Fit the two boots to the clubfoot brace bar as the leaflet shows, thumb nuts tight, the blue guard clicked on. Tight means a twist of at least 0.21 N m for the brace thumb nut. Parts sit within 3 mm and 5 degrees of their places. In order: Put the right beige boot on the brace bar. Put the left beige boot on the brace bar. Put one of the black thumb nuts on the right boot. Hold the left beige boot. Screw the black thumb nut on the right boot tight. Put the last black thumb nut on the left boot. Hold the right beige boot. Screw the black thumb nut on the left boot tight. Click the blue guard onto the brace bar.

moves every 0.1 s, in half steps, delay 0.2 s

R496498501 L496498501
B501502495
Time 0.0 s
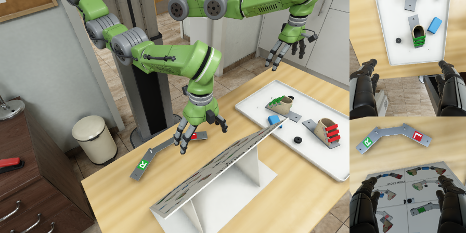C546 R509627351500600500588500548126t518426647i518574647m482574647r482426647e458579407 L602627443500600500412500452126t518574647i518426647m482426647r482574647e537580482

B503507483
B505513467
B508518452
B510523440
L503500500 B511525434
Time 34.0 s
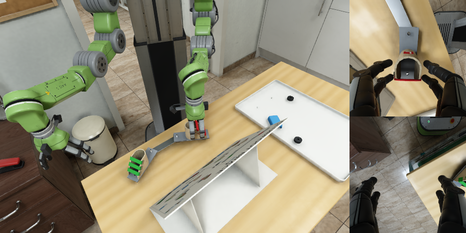C546 R395648349500600500599500511126t518426647i518574647m482574647r482426647e413601423 L507659389501600500495500600065t518541646i518459646m482460646r482541646e519615463

L593468515503558500500
L607488516502568499500e519500507
L612500516502572499500e521502506
L612500513502570499500e520500499
L613500508502570499500e525500486
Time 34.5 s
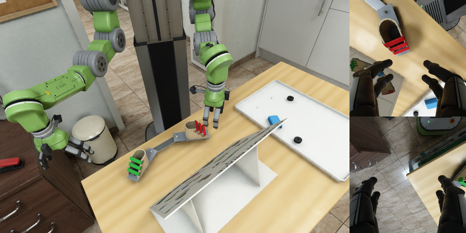C546 R395648349500600500599500511126t518426647i518574647m482574647r482426647e413601423 L531652392500600500546500589065t518541646i518459646m482459647r482541646e524613466

L612500501499568498500e530498477
L611498493499564498500e533492468
L613498489500562497500e538486461
L612498485500560497500e544488456
L610500481499560498500
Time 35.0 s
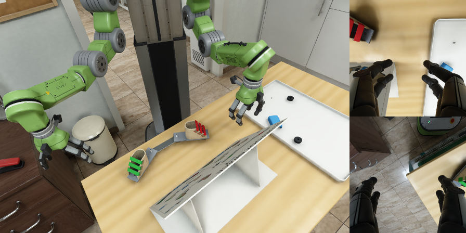C546 R395647349500600500599500511126t518426647i518574647m482574647r482426647e413601423 L561652391499600500589500546065t518541646i518459646m482459647r482541646e532611459

L611498478497558497500
L610498473497556497500
L610502473499554498500
L604506476497552497500
L585522482499540496500
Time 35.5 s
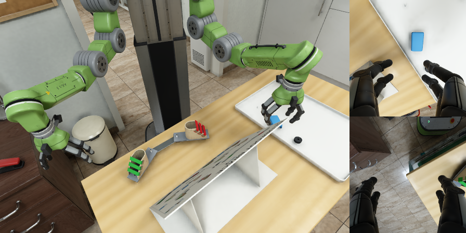C546 R395648349500600500599500511126t518426647i518574647m482574647r482426647e413601423 L590652385499600501600501494065t518541646i518459646m482459647r482541646e548610445

L565536486499528496500
L540538494497516497500
L520532499
L508522501497502497500
L503514500
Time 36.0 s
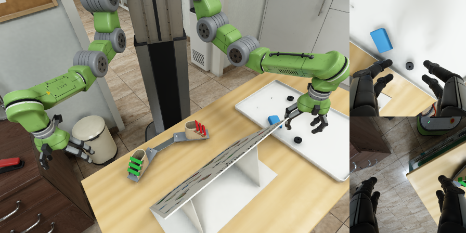C546 R396647349500600500599500511126t518426647i518574647m482574647r482426647e413601423 L605661381499600500596501471065t518541646i518459646m482459647r482541646e557611440

hold
hold
L500498500
hold
Lt500497501i500503501m500503500r500497501
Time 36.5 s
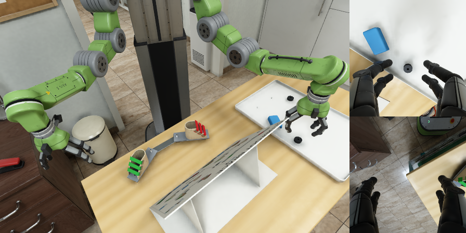C546 R396648349500600500599500511126t518426647i518574647m482574647r482426647e413601423 L606663381500600500595500470065t518541646i518459646m482459647r482541646e557612440

L498500504t500492501i500509501m500508500r500492501
Lt500499500i500502500m500502499r500498500
L498500501t500489498i500516497m500516497r500484497
Lt500497500i500502500m500502500r500497500
Lt500495500i500505500m500504500r500495500
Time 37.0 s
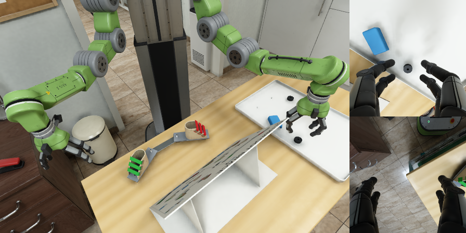C546 R396647349500600500599500511126t518426647i518574647m482574647r482426647e413601423 L606663381500600500595500470053t518535646i518466646m482465646r482535646e557613440

L500498503t500494499i500509499m500509499r500491499
Lt500480494i500529490m500529490r500471490
Lt500497500i500505500m500504500r500495500
L497498503t500505502i500491502m500492502r500508502
Li500483505m500484505
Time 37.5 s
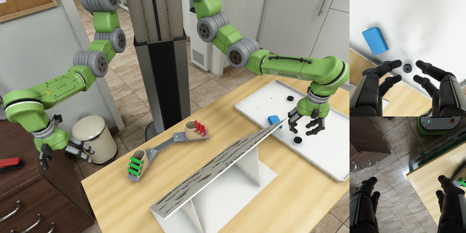C546 R396648349500600500599500511126t518426647i518574647m482574647r482426647e413601423 L606663381500600500595500470014t518518643i518488641m482487641r482512642e557613440

Lr500510502
hold
hold
hold
L501512502500504500500
L501526502500508500500
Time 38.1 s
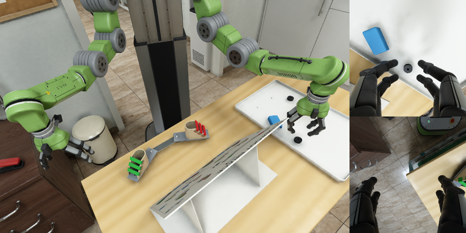C546 R396648349500600500599500511126t518426647i518574647m482574647r482426647e413601423 L606663381500600500595500470041t518529647i518471646m482472646r482529647e557613440

L500532500
L500530500500502500500
L498524501
L500520503
L500514503
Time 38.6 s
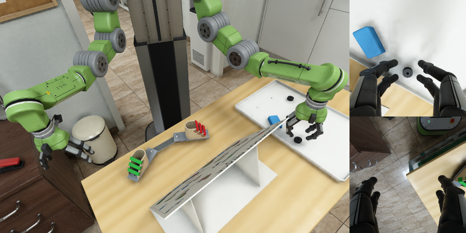C546 R396648349500600500599500511126t518426647i518574647m482574647r482426647e413601423 L606670381500600500594500467041t518529647i518471646m482472646r482529647e557615440

L498510501
L498504501
hold
hold
Lm500510502r500490502
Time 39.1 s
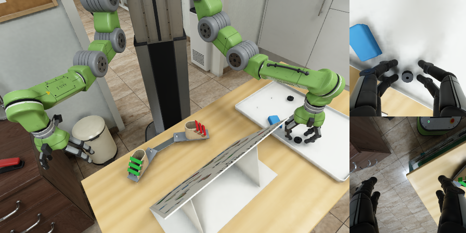C546 R396648349500600500599500511126t518426647i518574647m482574647r482426647e413601423 L606673381500600500594500467041t518529647i518471646m482472646r482529647e557616440

Lm500520494r500480494
Lm500520494r500480494
Lm500519493r500481493
Lm500519492r500481492
hold
hold
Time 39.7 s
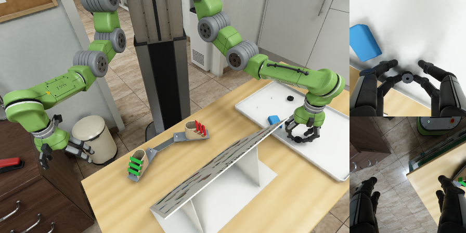C546 R396648349500600500599500511126t518426647i518574647m482574647r482426647e413601423 L606673381500600500594500467041t518529647i518471646m482481645r482519646e557616440

hold
hold
Rt500505500i500495500m500495500r500505500 L498482501
Rt500511500i500489500m500489500r500511500 L497460503
Rt500512500i500489500m500489500r500511500 L494436502
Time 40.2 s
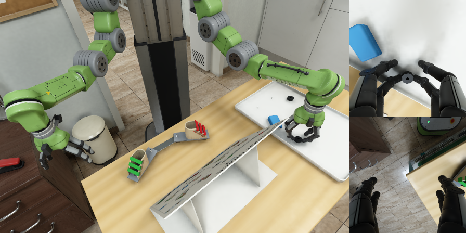C546 R396648349500600500599500511126t518426647i518574647m482574647r482426647e413601423 L606673381500600500594500467041t518529647i518471646m482481645r482519645e557615440

Rt500510499i500489499m500489499r500511499 L484422503500498500500
Rt500507500i500489500m500489500r500511500 L456422504501494502500
Rt500505500i500489500m500489500r500511500 L424432508501490502500
Rt500505500i500488500m500488500r500512500 L400458510501488502500
Rt500506500i500489500m500489500r500511500 L387484511501486502500
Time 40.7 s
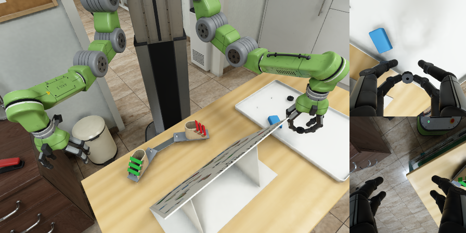C546 R396647349500600500599500511098t518442647i518556647m482556647r482444647e413601423 L600656381500600500595500470041t518529647i518471646m482481645r482519645e552611442

Rt500507500i500489500m500489500r500511500 L382496510501484502500
Rt500508500i500488500m500488500r500512500 L382500510501484502500
Rt500509500i500488500m500488500r500512500 L384500511503484503500
Rt500509500i500488500m500488500r500512500 L384502511503484503500
Rt500509500i500488500m500488500r500512500 L383502509500484503500
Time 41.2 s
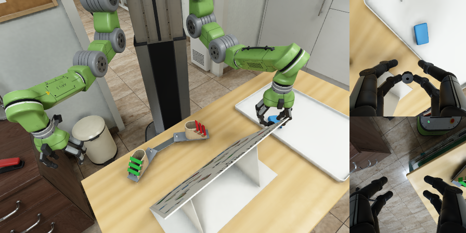C546 R395648349500600500599500511071t518452647i518539647m482539647r482461647e413601423 L570652384501600500599498483041t518529647i518471646m482481645r482519645e536612452

Rt500510500i500488500m500488500r500512500 L382500507500482503500
Rt500512500i500487500m500487500r500513500 L382500505503482503500
Rt500512500i500488500m500488500r500512500 L382502502503484503500
Rt500512500i500494500m500494500r500506500 L382502499500484503500e471496507
Rt500512500i500495500m500495500r500505500 L383500496500482503500e473500500
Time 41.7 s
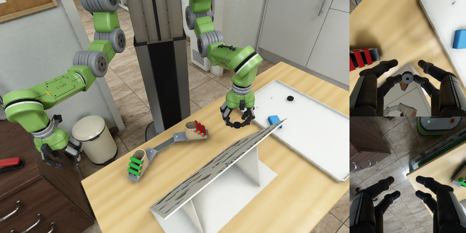C546 R395648349500600500599500511038t518468647i518522647m482522647r482478647e413601423 L539652386501600500600499499041t518529647i518471646m482481645r482519645e525609459

Rt500507499i500498499m500498499r500502499 L383500493500482503500
Rt500509497i500484494m500484494r500516494 L383500491501482502500
Rt500502500i500499500m500499500r500501500 L383500488501480502500
Rt500503499i500495498m500495498r500505498 L385500484498480501500
Rt500514495i500483492m500483492r500517492 L384500479497480503500
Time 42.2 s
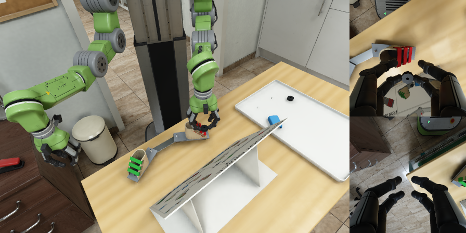C546 R395648349500600500599500511011t518483645i518510644m482510644r482490644e413601423 L508652383501600501599499515041t518529647i518471646m482481645r482519645e518607457

Rt500502501i500504502m500504502r500496502 L384500479500480503500
Rt500505499i500494498m500494498r500506498 L385500478500482503500
Rt500495503i500512504m500509503r500491503 L388500478498482501500
L399502482498482501500
Ri500509503 L413506486498486504500
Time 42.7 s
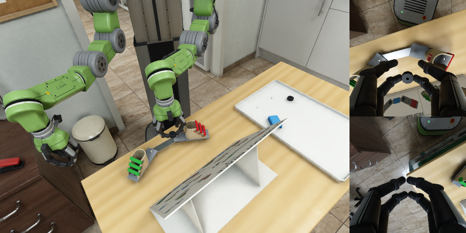C546 R395648349500600500599500511001t518489645i518506644m482507644r482493644e413601423 L477652378501600501595498533041t518529647i518471646m482481645r482519645e505602446

L441514490498490504500
L468522496
L484520500498498501500
L494514502
L498508501
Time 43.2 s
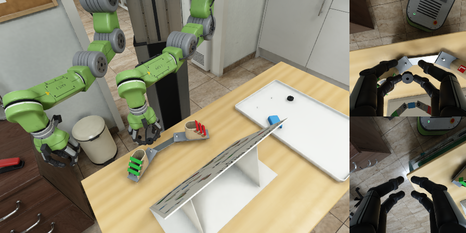C546 R395648349500600500599500511013t518485647i518514646m482515646r482485646e413601423 L460656374501600501591499542041t518529647i518471646m482481645r482519645e498601441

hold
hold
hold
hold
hold
L503498503
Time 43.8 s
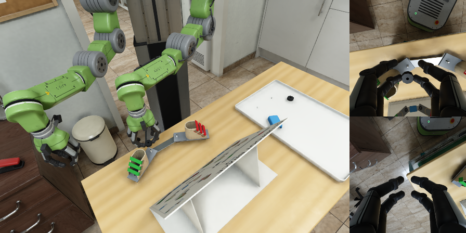C546 R395648349500600500599500511013t518485647i518515646m482515646r482485646e413601423 L459658374500600500591500542041t518529647i518471646m482481645r482519645e498601441

L504498502
hold
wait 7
L501510507
L499522508498502501500
L499524508
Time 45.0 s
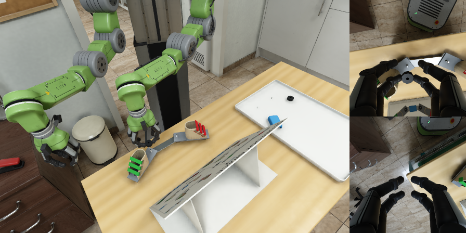C546 R395648349500600500599500511013t518485647i518515646m482515646r482485646e413601423 L459659374500600500591500542041t518529647i518471646m482481645r482519645e498602441

L500520506
L500516506
L501514504
L501510502
L501506502
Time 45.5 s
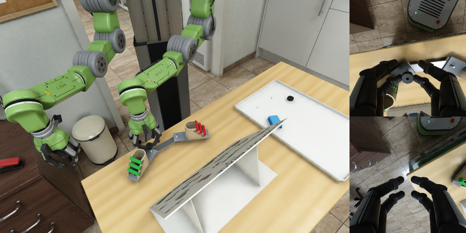C546 R395648349500600500599500511013t518485647i518515646m482515646r482485646e413601423 L459664376500600500591500541041t518529647i518471646m482481645r482519645e499605442

L501504502
L503504503
L501506502
L501508502
L503508503
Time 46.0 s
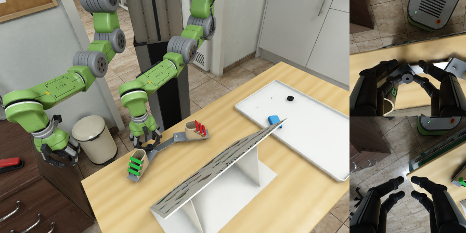C546 R395648349500600500599500511013t518485647i518515646m482515646r482485646e413601423 L459666375500600500591500541041t518529647i518471646m482481645r482519645e499606442

L503506503
hold
L500502503
hold
hold
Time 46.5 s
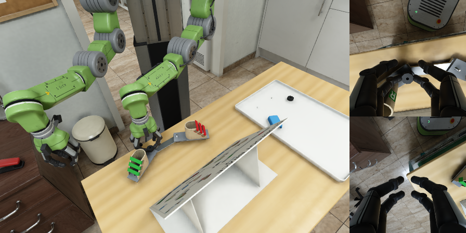C546 R395648349500600500599500511013t518485647i518515646m482515646r482485646e413601423 L459668375500600500591500541041t518529647i518471646m482481645r482519645e499606442

L503502503
L503504503500508500500
L510504505500550500500
L517500504500594500500
L521498503500616500500
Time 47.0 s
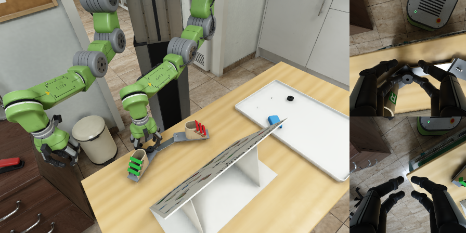C546 R395648349500600500599500511013t518485647i518515646m482515646r482485646e413601423 L460669376500600500596500527041t518529647i518471646m482482645r482518645e499607442

L521498497500620500500
L519500494500620500500
L515498490499620498500
L512498487497620500500
L509498486500612500500
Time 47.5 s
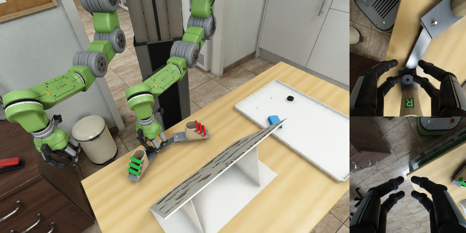C546 R395648349500600500599500511013t518485647i518515646m482515646r482485646e413601423 L464669374500600500567500426041t518529647i518471646m482482645r482518645e501612442

L503498492500570500500
Re500498497 L502500499500526500500e498510494
L500498503
hold
R503498503500498500500 Lm500514495r500486495
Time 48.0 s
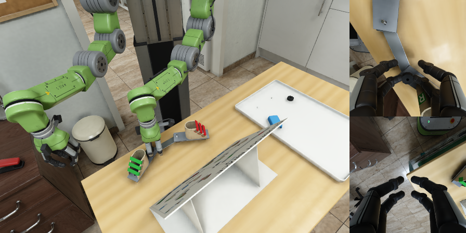C546 R395648349500600500599500511013t518485647i518515646m482515646r482485646e413601423 L466669372500600500519500402041t518529647i518471646m482482645r482518645e501614441

R510498505500488500500 Lm500505499r500495499
R519498510500474500500 Lm500499500r500501500
R529498515500456500500 Lt500502500i500498500m500499500r500501500
R539498517500442500500 Lt500503500i500497500m500498500r500502500
R547498520500430500500 Lt500504500i500496500m500498500r500502500
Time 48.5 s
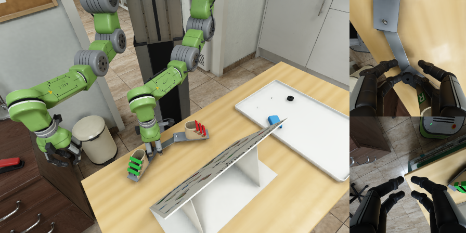C546 R399648351500600500595500530013t518485647i518515646m482515646r482485646e414601425 L465669372500600500520500402042t518529647i518471646m482480645r482520645e501614441

R552498523500422500500 L503494503t500506500i500494500m500493500r500507500
R554498525500418500500 L503480503t500510500i500489500m500483501r500517501
R554498525500418500500 L505464503500494500500t500509500m500482501r500518501
R555498524500418500500 L514452507500476500500t500505500i500494500m500486501
R555498524502418499500e519506518 L523448512500454500500
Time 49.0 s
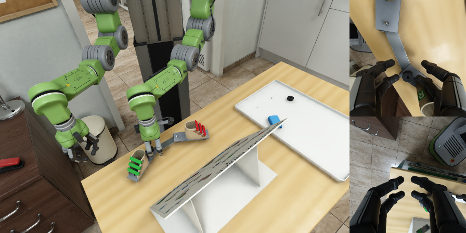C546 R412648356500600500552500585013t518485647i518515646m482515646r482485646e420600432 L466665372500600500521500402063t518540647i518461646m482467646r482534646e501613441

R555498524502418499500e516516515 L532460515500434500500m500497500
R554500525500418500500e517516517 L539474517500424500500e520490517
R555500524500416500500 L541484517500418500500m500499500
R555500524500416500500e516512515 L541490517501416502500
R552498523500418500500e515514514 L541490517501418502500e511494506
